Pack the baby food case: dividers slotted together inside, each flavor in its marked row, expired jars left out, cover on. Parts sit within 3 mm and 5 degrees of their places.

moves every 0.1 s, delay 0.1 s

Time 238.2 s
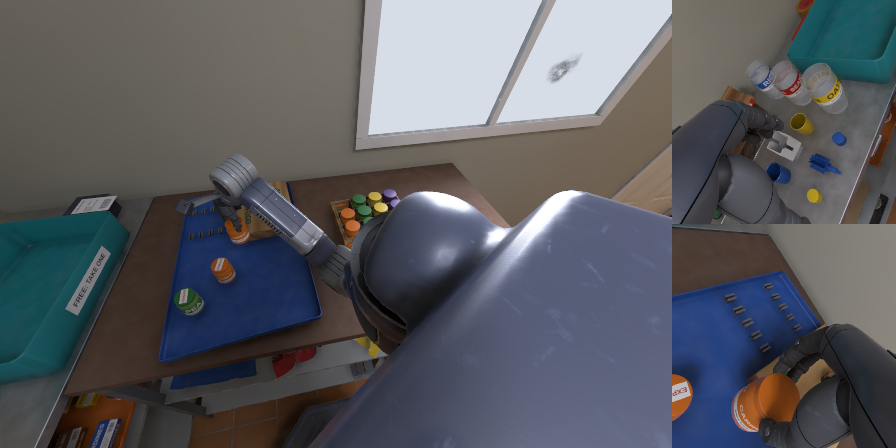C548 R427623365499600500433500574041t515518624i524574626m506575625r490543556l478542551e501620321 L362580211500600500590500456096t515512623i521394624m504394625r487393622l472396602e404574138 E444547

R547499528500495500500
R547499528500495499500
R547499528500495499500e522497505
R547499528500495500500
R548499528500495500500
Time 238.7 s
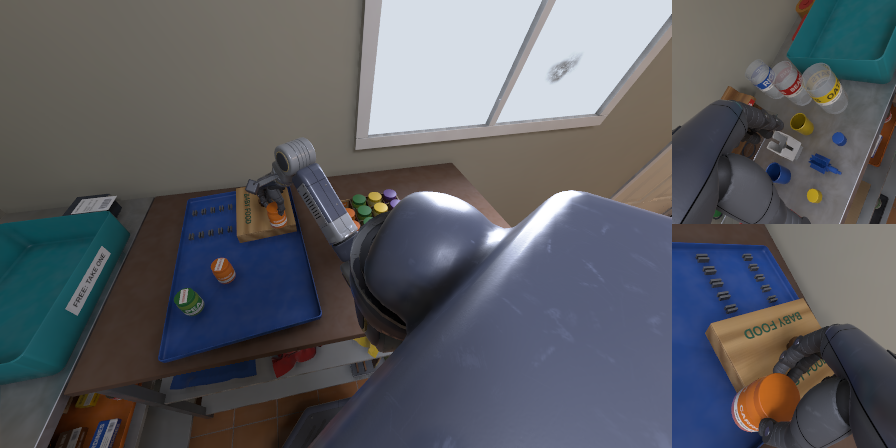C548 R452623380500600500426500567041t515518624i524574626m506575625r490543556l478542550e513622321 L362580211500600500590500456096t515512623i521394624m504394625r487393622l472396602e403574138 E444547

R547499527500495500500
R547498528500495500500
R547499528500495500500
R547499527500495500500
R546499527501495500500
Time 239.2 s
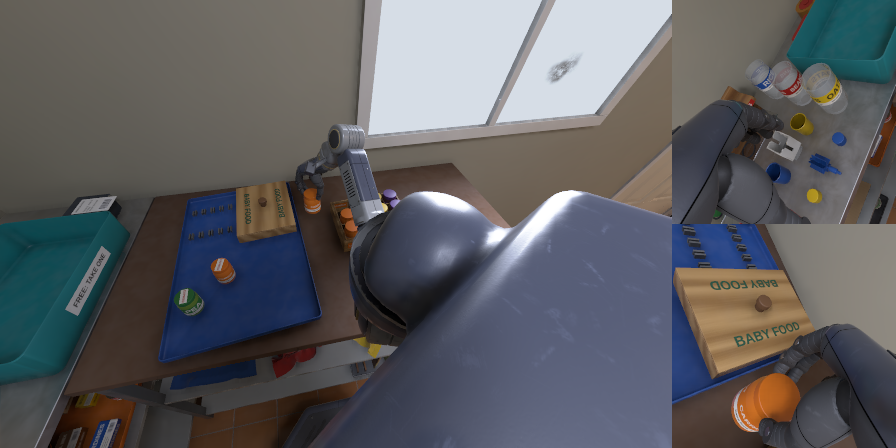C548 R478624396500600499419500559041t515518624i524574626m506575625r490543556l478542550e522618326 L362580211500600500590500456096t515512623i521394624m504394625r487393622l472396602e403574137 E444547

R545498526501495500500
R541500523500495499500
R528505515
R514509508501499500500
R505506502
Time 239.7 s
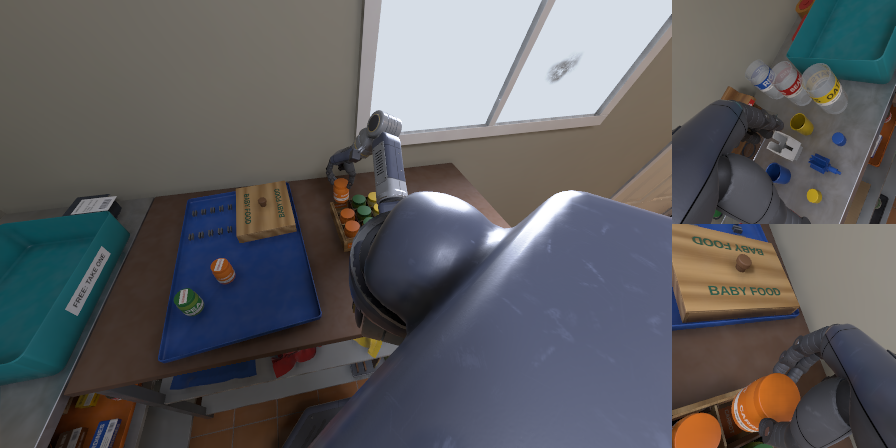C548 R500625409500600499415501552041t515518624i524574626m506575625r490543556l478542550e530610332 L362580211500600500590500456096t515512623i521394624m504394625r487393622l472396602e403574137 E444547

R501501499
hold
hold
hold
hold
R500499498
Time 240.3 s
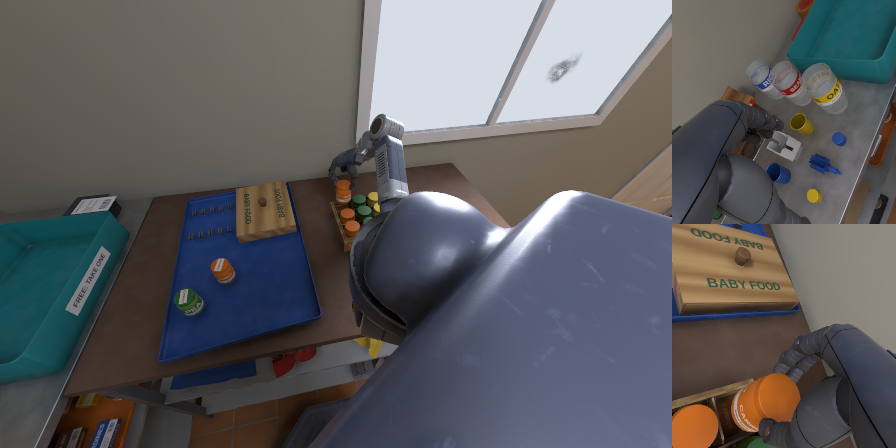C548 R501627410500600500414500552041t515518624i524574626m506575625r490543556l478542550e530610331 L362580211500600500590500456096t515512623i521394624m504394625r487393622l472396602e403574137 E444547

hold
R500498498
hold
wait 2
R501507499499499501500
R501515499499499502500
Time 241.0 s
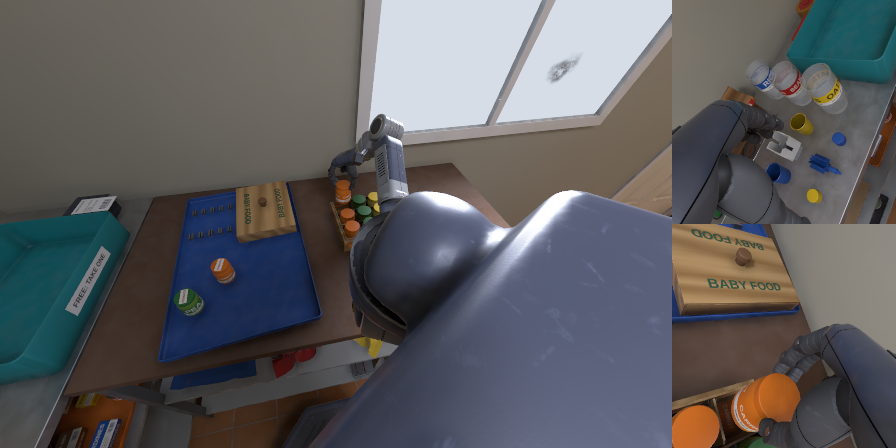C548 R501627409500600500414500552041t515518624i524574626m506575625r490543556l478542550e530611331 L362580211500600500590500456096t515512623i521394624m504394625r487393622l472396602e403574137 E444547

R501519499e502506494
R501520499
R501524498
R501526498
R500522499
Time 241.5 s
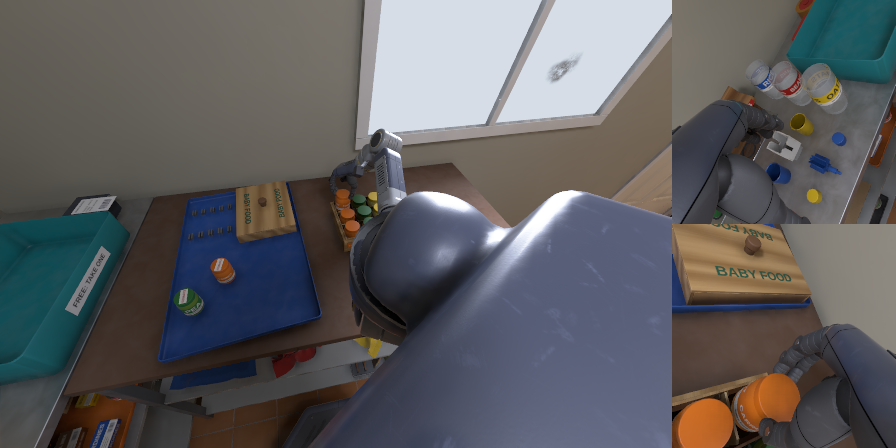C548 R501638409498600499414499551041t515518624i524574626m506575625r490543556l478542550e530614328 L362580211500600500590500456096t515512623i521394624m504394625r487393622l472396602e403574137 E444547

R500515499
R501507499
R501501499
hold
hold
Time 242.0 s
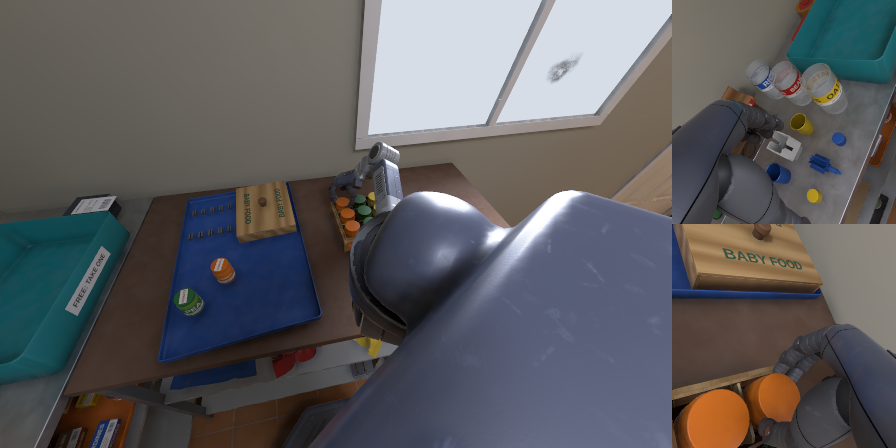C548 R501646409498600499414499551041t515518624i524574626m506575625r490543556l478542550e529616326 L362580211500600500590500456096t515512623i521394624m504394625r487393622l472396602e403574137 E444547

hold
R501499499t500513498i500493499m499493499
Rt500504500i500498500m500498500
Rt500499500i500501500m500501500
R500499499t500498500i499502500m500502500
Rt500497500i500503500m500503500
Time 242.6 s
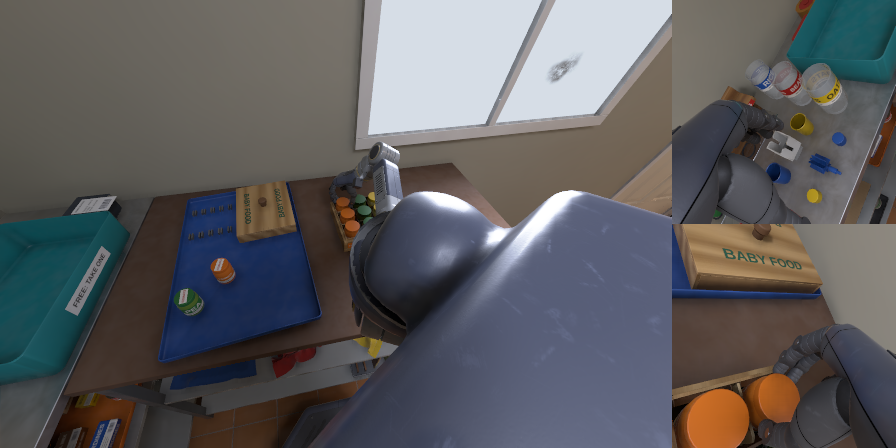C548 R501646409498600499414499551044t515517625i524575626m506576626r490543556l478542550e529616326 L362580211500600500590500456096t515512623i521394624m504394625r487393622l472396602e403574137 E444547

R500496499t500496500i500504500m500504500
R500489499t500495500i500506500m500505500r500498504l501498504
R498482500500501500500t500497500r500499504l501497504
R487475501500504500500r500498507l500499504
R474472501500506500500l500500502
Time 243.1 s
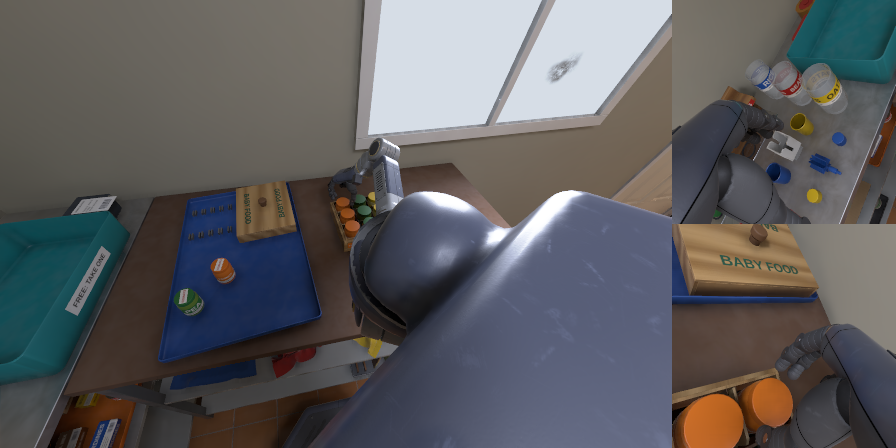C548 R501641409498600499414499552055t515511625i524582626m506582626r490541559l478540553e529615327 L362580211500600500590500456096t515512623i521394624m504394625r487393622l472396602e403574138 E444547

R461481501500507500500r500500504l500500502
R453493502500508500500r500500502
R450499503500508499500r500500502l501500502
R450499503500507499500r500500502
R450499502500507500500l501500502e481495506
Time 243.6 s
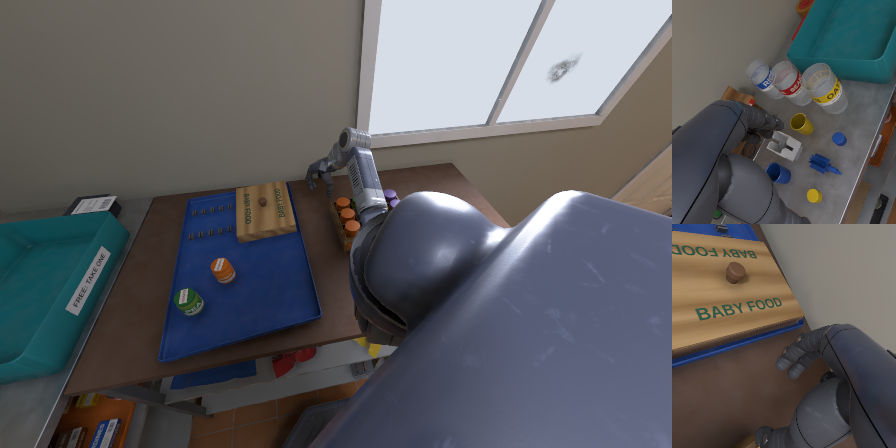C548 R479634411499600499422500563056t515511625i524582626m506582626r490540565l478540557e521614330 L362580211500600500590500456096t515512623i521394624m504394625r487393622l472396602e403574138 E444547

R450499502501508500500
R450499503501508500500
R450500503501507500500l500499501
R450499503501508500500
R451500502500508500500
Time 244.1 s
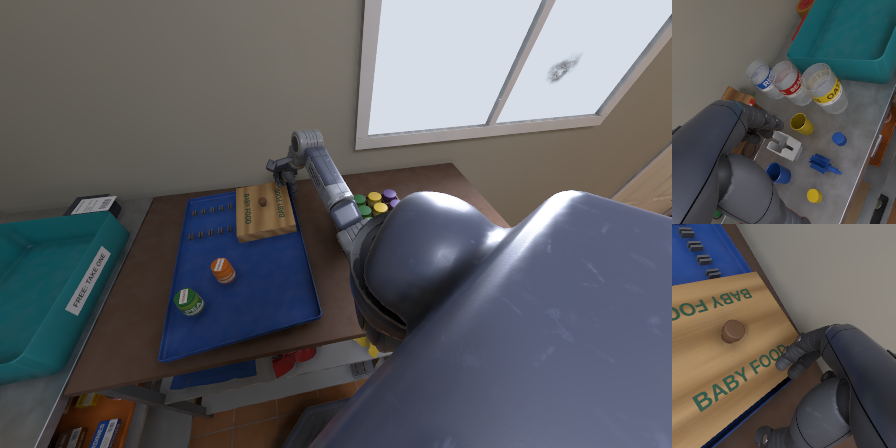C548 R451634413500600500432500573056t515511625i524582626m506582626r490541566l479539559e508610334 L362580211500600500590500456096t515512623i521394624m504394625r487393622l472396602e403574137 E444547

R454503502500507500500
R461507502501506500500
R476511501501504500500
R491513500
R499509500
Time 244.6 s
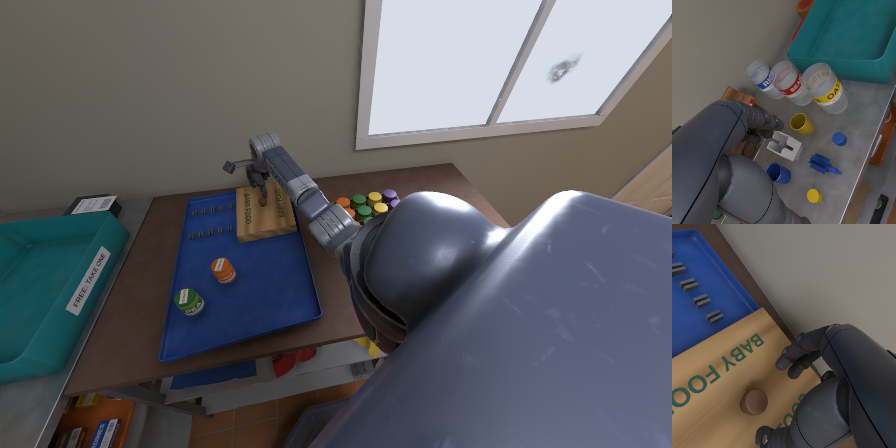C548 R428637415500600500441501581056t515511625i524583626m506582626r490541566l478539559e494603337 L362580211500600500590500456096t515512623i521394624m504394625r487393622l472396602e404574137 E444547

R501503499
hold
hold
R501505499t500504500i500496500m500495500
R501511499
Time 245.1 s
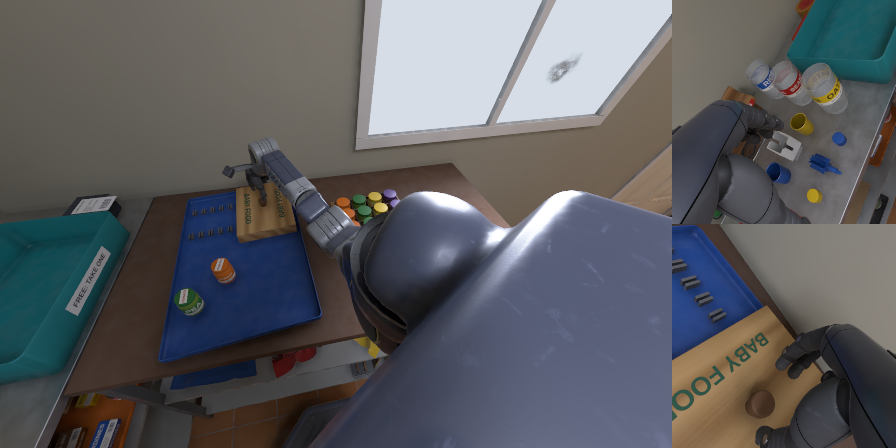C548 R428640415500600500441500581056t515511625i524582626m506582626r490541566l478539559e494603336 L362580211500600500590500456096t515512623i521394624m504394625r487393622l472396602e404574137 E444547

R502514499t500504500i500495500m500494500
R502513499t500504500i500496500
R501512499t500502499i500498499m500498499
R501511499t500508499i500496499m500496499r500500499l501501499
Rt500501500i500499500m501500500r500499500l501500500
